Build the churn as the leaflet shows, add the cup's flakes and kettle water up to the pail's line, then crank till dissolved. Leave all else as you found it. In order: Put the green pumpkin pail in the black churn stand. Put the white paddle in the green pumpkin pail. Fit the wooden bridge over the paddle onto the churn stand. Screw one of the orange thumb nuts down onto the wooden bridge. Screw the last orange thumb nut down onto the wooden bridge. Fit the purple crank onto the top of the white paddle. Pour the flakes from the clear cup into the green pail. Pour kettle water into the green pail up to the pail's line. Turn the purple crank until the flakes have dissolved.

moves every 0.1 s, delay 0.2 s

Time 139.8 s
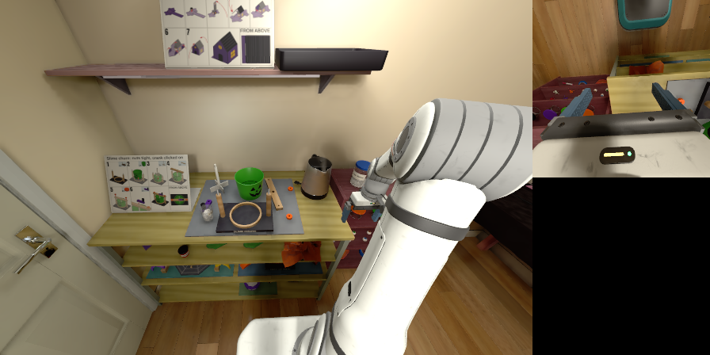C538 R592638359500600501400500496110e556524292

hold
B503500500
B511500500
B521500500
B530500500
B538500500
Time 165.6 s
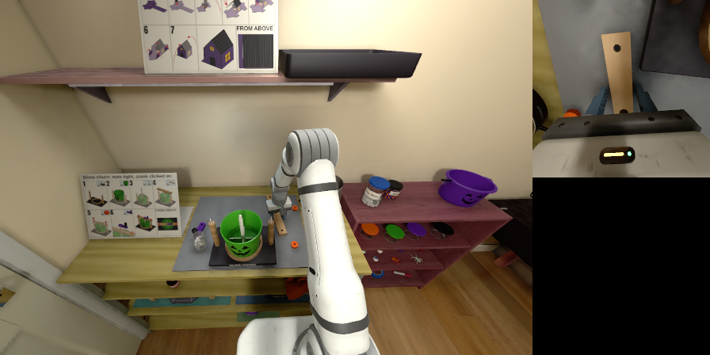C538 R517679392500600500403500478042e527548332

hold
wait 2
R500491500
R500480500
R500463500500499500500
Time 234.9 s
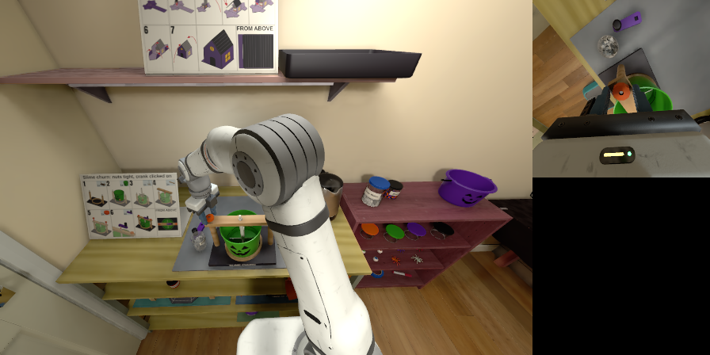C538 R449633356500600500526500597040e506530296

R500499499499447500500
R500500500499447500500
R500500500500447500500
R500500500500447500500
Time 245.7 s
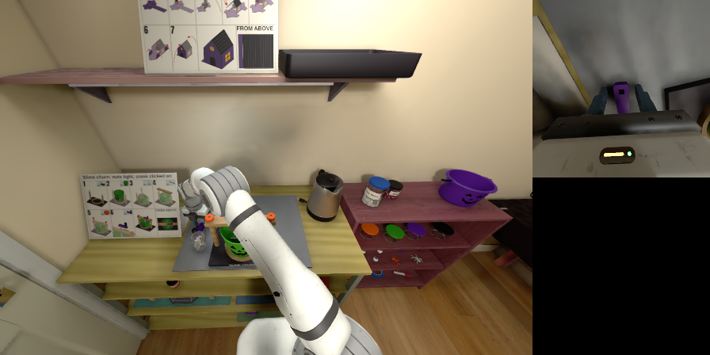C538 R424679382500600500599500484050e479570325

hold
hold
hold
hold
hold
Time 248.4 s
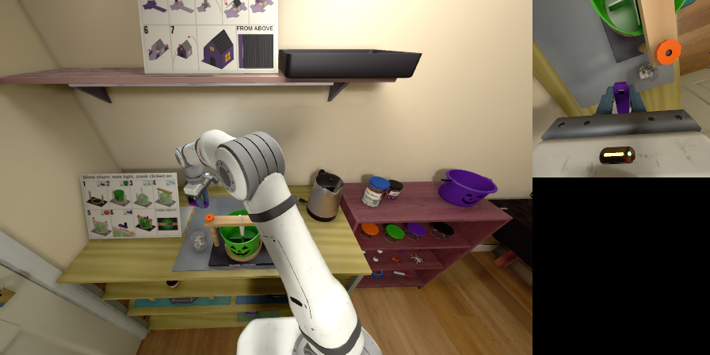C538 R441633375500600500457500410027e497541310

R518488491500542500500
R519490490500542500500
R520491490501542500500
R522492490500542500500
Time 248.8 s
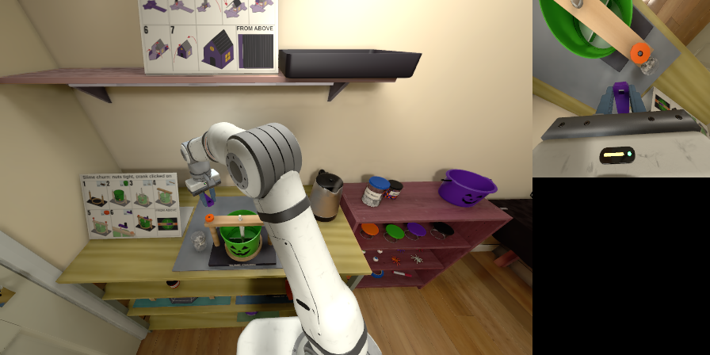C538 R447628372500600500417500444027e503535305

R523493490500542500500
R523494490500542500500
R522494489500542500500
R522495489500542500500
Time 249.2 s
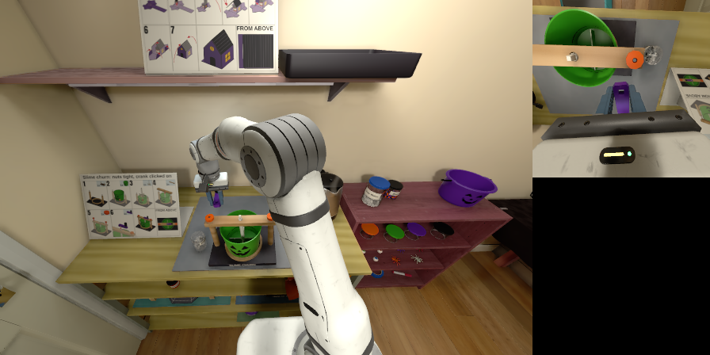C538 R457626368500600500400500500027e510530300

R523495489500542499500
R523495489500542499500
R523495489500542500500
R523495489501542500500
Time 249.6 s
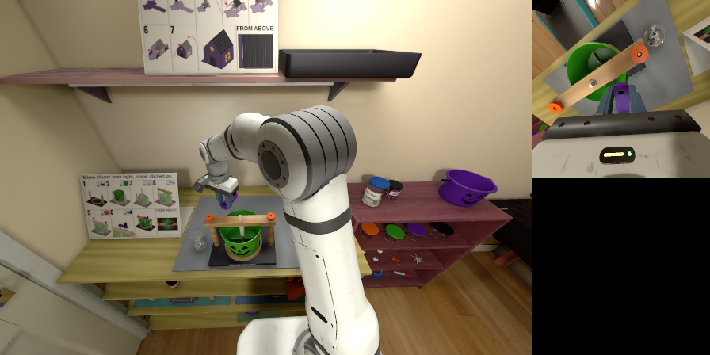C538 R466624363500600500418500557027e516526294

R523495489501542500500
R522495489500542499500
R522495490500540499500
R517496493500531500500
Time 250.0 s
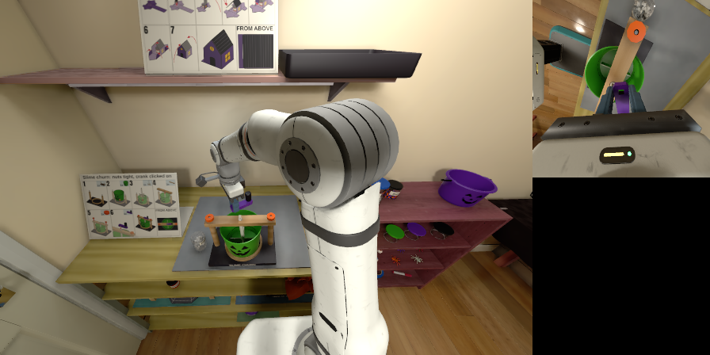C538 R475622359500600500464500593027e522523288

R512497495500521500500
R506498497500511500500
hold
hold
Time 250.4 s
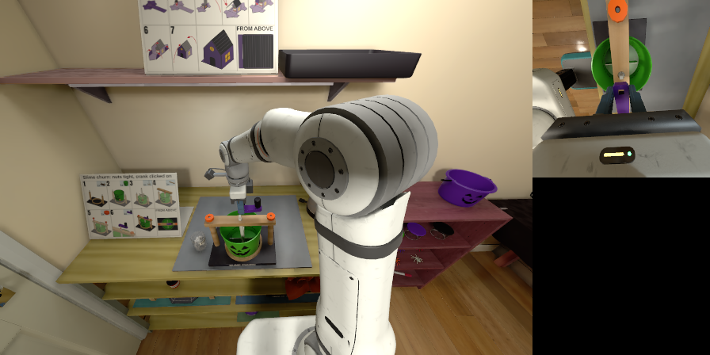C538 R481621357500600500497500600027e525522285

hold
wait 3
R496504500
R493508501
R491511501
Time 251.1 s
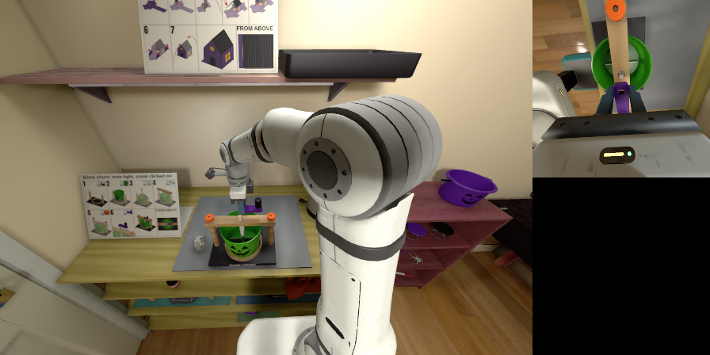C538 R480621357500600500497500600027e525522285

R493512501
R496512500
R499512500
R500511500
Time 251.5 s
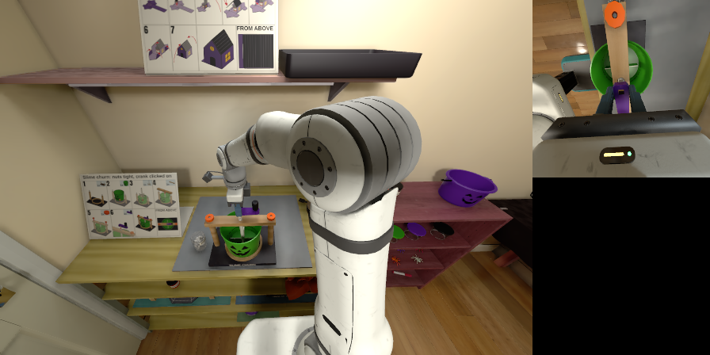C538 R477625357500600500497500600027e522523288

R500509499
R500505500
hold
hold
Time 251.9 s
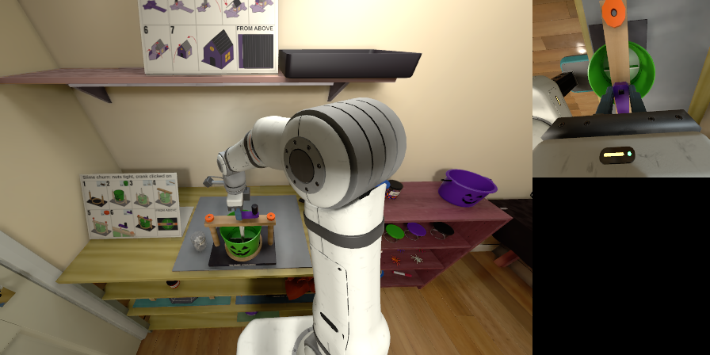C538 R477630357500600500497500600027e521524289

hold
R500504500
R500508500
R499511500
R500512500
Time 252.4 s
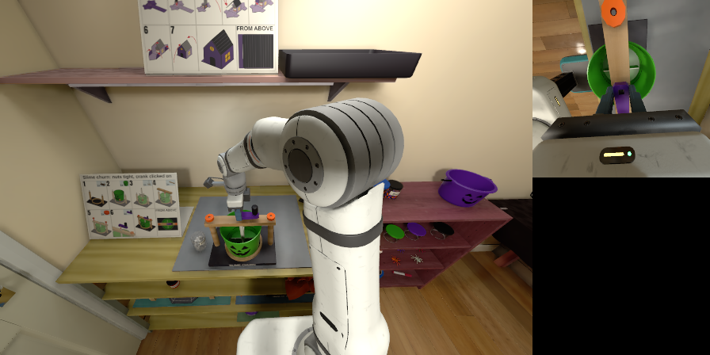C538 R477631357500600500497500600027e521524290

R500516499
R500519500
R499519500
hold
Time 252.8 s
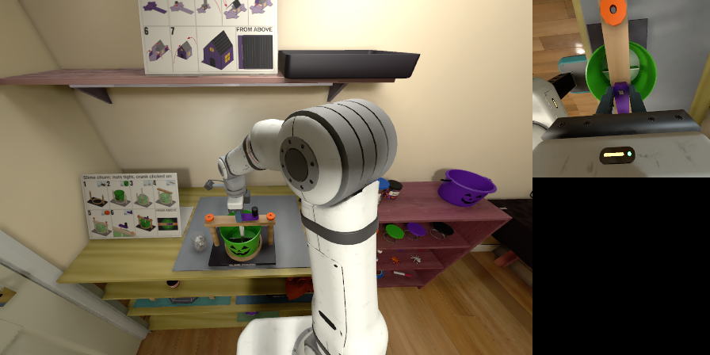C537 R477632358499600501497499600027e520524291

hold
R499515500
R499511500
R499506500
R499501500
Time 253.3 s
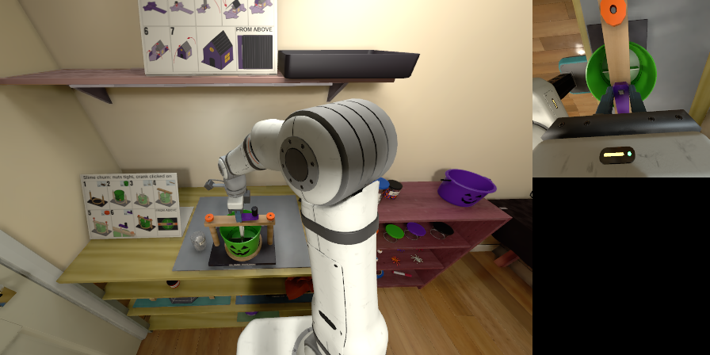C537 R477632358499600501497499600027e520524291

R499496500
R499493500
hold
hold
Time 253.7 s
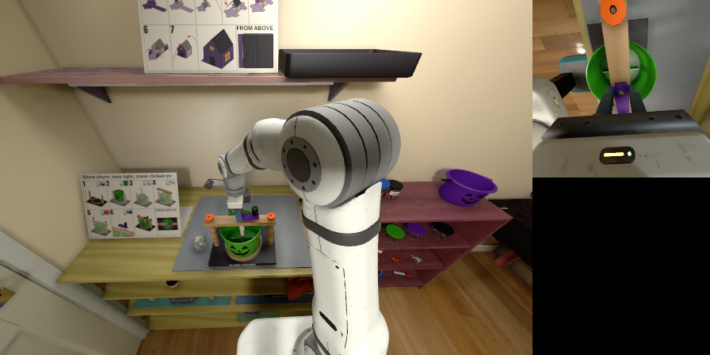C538 R477631357500600500497500600027e521524289

hold
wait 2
R499502500
R499506500500500500515
hold
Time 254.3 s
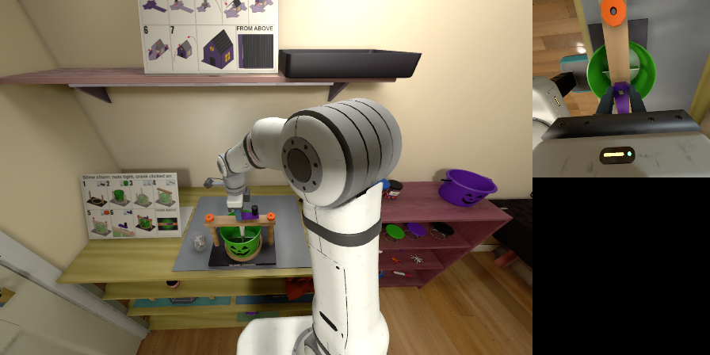C538 R477631357500600500497500600027e521524290

hold
R500500499
hold
hold
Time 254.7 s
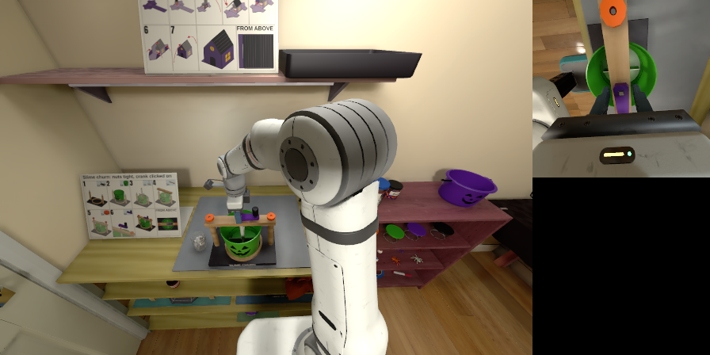C538 R477632357500600500497500600042e521524290

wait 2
R500494500
R500486501
R500475500
R499468500500498499500
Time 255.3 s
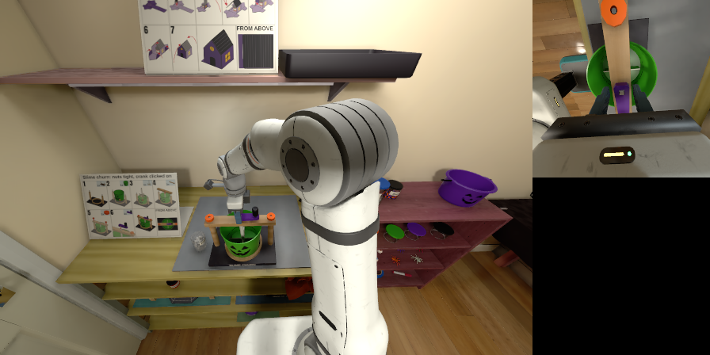C538 R477630357500600500497500600042e521524289

R492468502499487497500
R484474506498475494535
R478486508497465491500
R475495508496461489500
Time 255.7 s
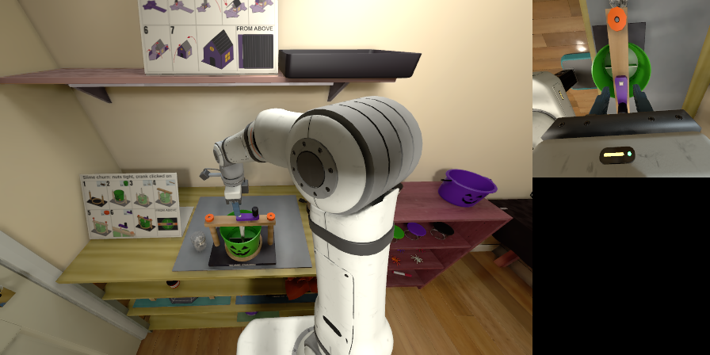C538 R475618358503600500485501599042e521523288

R475501506495460488500
R475504505495460488500
R475507504494460488500
R475508503493461488500
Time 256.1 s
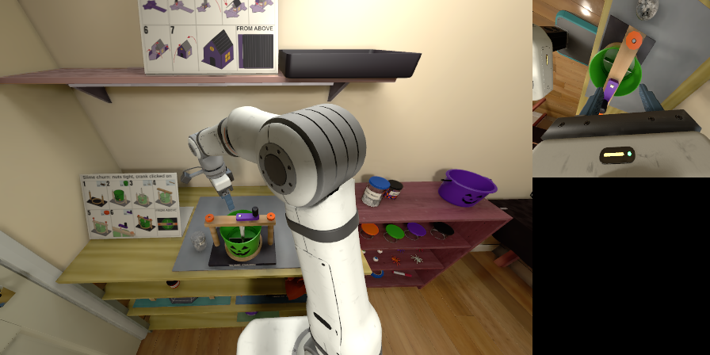C538 R465616360519598500437512576073e510528294

R474510502492462487500
R474511502491462486500
R474512500490462485500
R475513499489462484500
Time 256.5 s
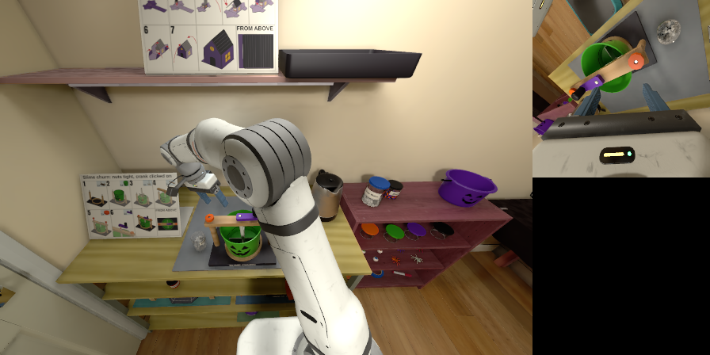C538 R455620361535594505410532530077e497535299

R475514498489463483500
R475515497488464482500
R475517495487465481500
R476518495487466479500
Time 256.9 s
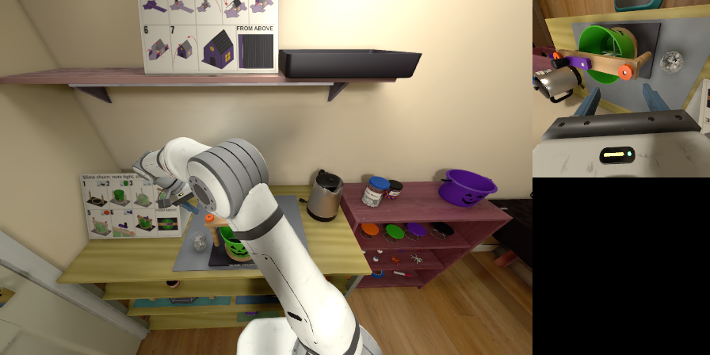C538 R444625361551585515419553475077e484545301

R477519494486467478500
R477521493485468477500
R478522491485470476500
R478524490485471474500
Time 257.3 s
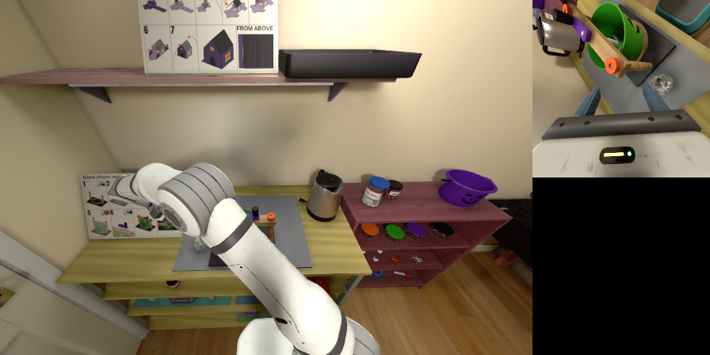C538 R434633358565571528460563433077e470557300

R480525490484472473500
R482528490484474471500
R484530489484476470500
R485532489485477469500
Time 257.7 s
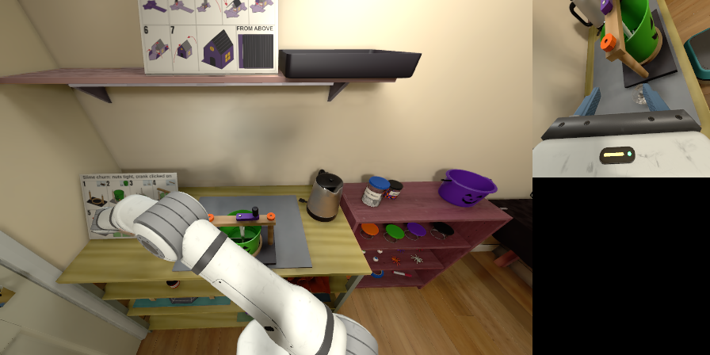C538 R426643354574553543514550414077e458571296

R489531490486480470500
R492529491487484473500
R495522493490489480500
R497515495494493486500
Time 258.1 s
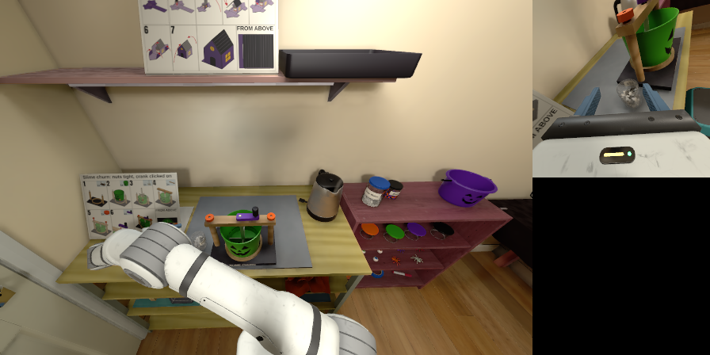C538 R421656350576530557555516418077e449588292

R500507497
R500503499499499498500
hold
hold
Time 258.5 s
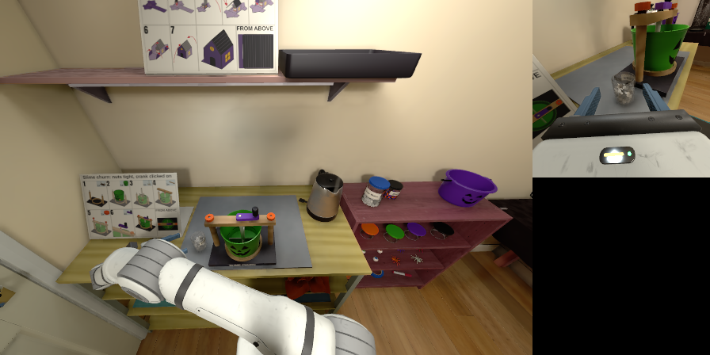C538 R419662348576522562563500423077e447592290

hold
R506504504
R512509507
R519513512
R523515516
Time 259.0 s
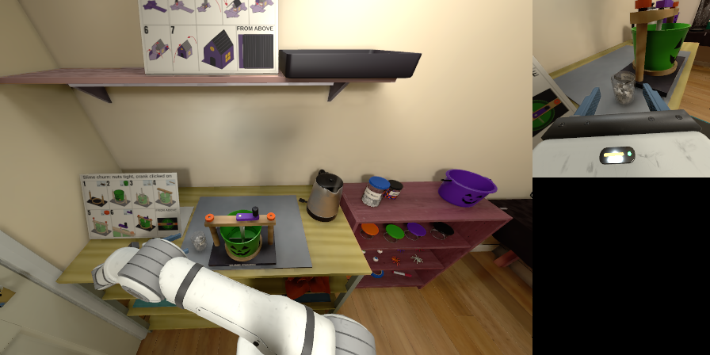C538 R422663350575522562563500423077e447592292

R526513520
R525509520
R520505516
R514504511
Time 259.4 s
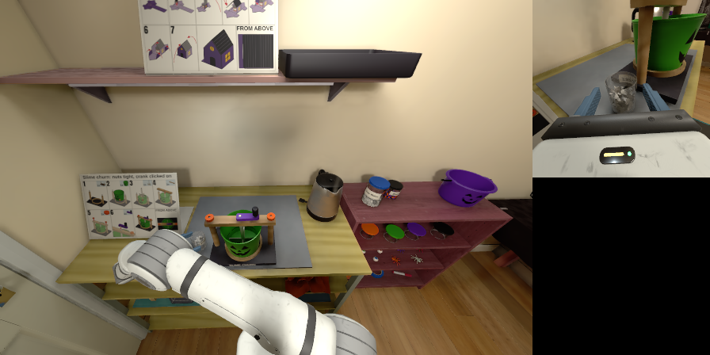C538 R432669357576522562563500423077e449590297

R507502506
hold
hold
R500500499500499500497
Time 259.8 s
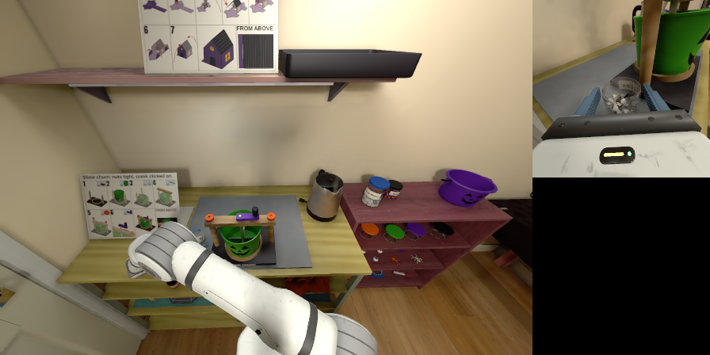C538 R435670360576522562563500423077e451589299

R500500500500499500496
hold
hold
hold
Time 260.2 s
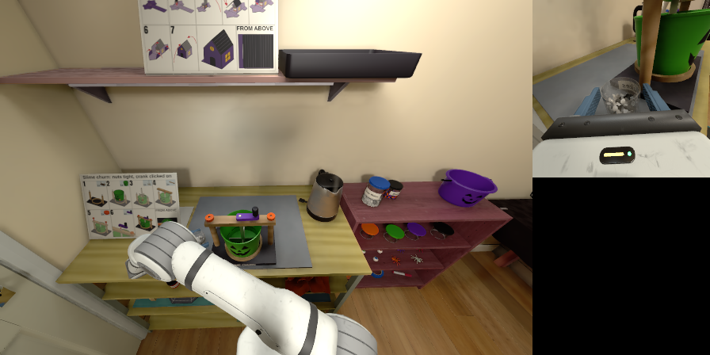C538 R435670360575522562564500423077e451589299

hold
hold
R500500500500500500497
hold
R500500500500500500497
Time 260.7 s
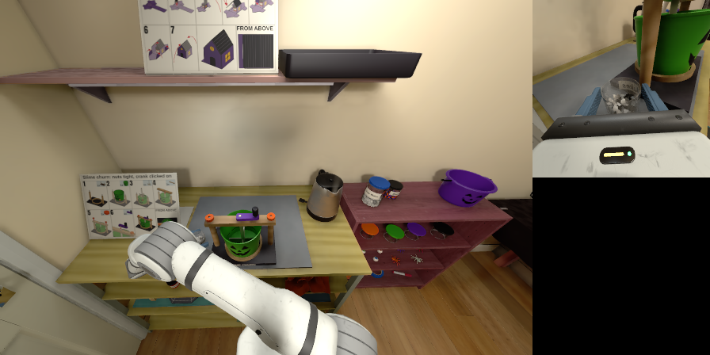C538 R435670360575522562564500423070e451589299

hold
R500500500500500500497
hold
R500500500500500500497
